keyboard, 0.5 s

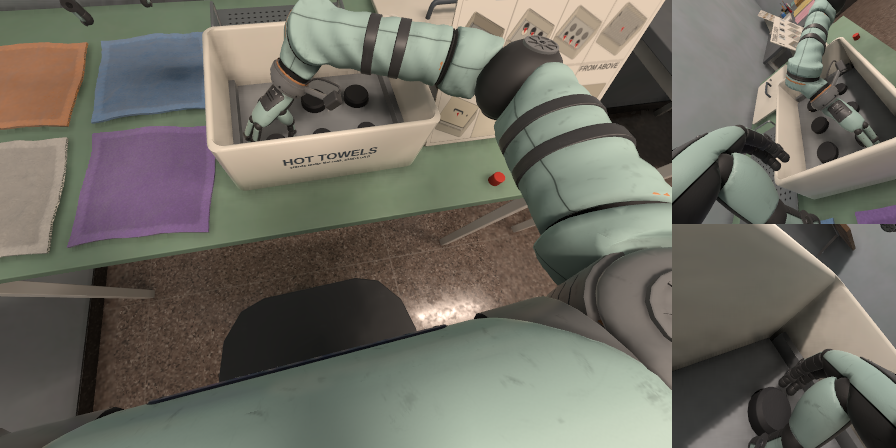R -103 421 319, -1 100 0, -90 0 -45, 56, tips 13 5 105, 17 73 106, 4 73 106. L -262 205 346, 0 100 0, -79 0 -61, 58, tips 13 -4 105, 18 -74 106, 3 -75 105. Base. Camera 1238, 5 95 31, 100 -6 0

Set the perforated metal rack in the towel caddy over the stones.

R> r39 L> x13 thumb 0 -7 0 index 0 6 0 middle 0 9 0
